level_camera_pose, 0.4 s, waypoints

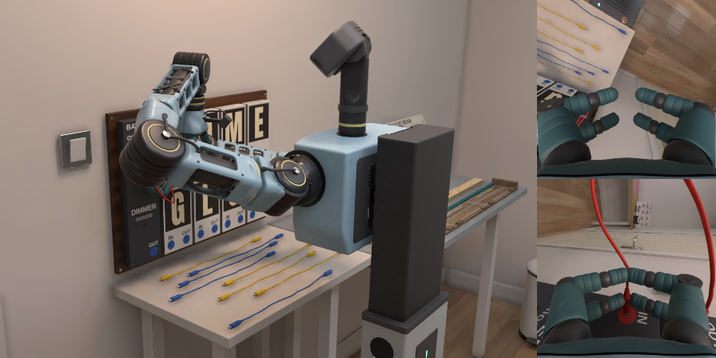R -317 446 1543, -63 25 -73, -15 -97 -20, 0, tips 19 -4 106, 19 6 107, -19 10 107, -19 -9 107. L -170 353 1350, -4 100 2, -23 1 -97, 18, tips 19 17 109, 19 -17 109, -19 -17 109, -19 17 109. Base. Camera 741, 0 27 96, 100 -1 0
R421612636437525427485403480000t500500500i500500500m500500500r500500500 L457588588496600502477501403018t500500500i500500500m500500500r500500500 B500500500

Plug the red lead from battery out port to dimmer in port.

R418612639434526429484403480000t500512489i500481481m500481482r500519481 L458588587496600502477501403018
